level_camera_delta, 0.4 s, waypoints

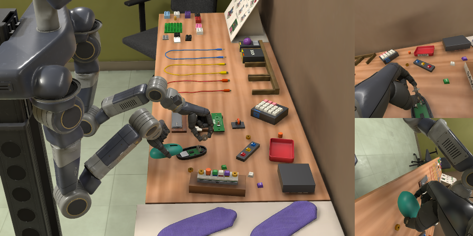R -60 977 1372, 49 86 15, -35 4 94, 31, tips 16 15 124, 15 78 125, 7 45 63, -10 43 56, -22 42 51. L 76 992 1470, 25 92 -30, -91 12 -40, 9, tips 15 -29 124, 15 -62 125, 6 -44 68, -9 -40 59, -21 -39 54. Base. Camera 1062, -1 53 85, 100 2 0

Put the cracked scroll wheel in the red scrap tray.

R500500500500500500484t501519497i502482497m500500500r500500500l501500500 L589480497500499500491t501489497i502510497m500500496r499499498l500499498 B500500500
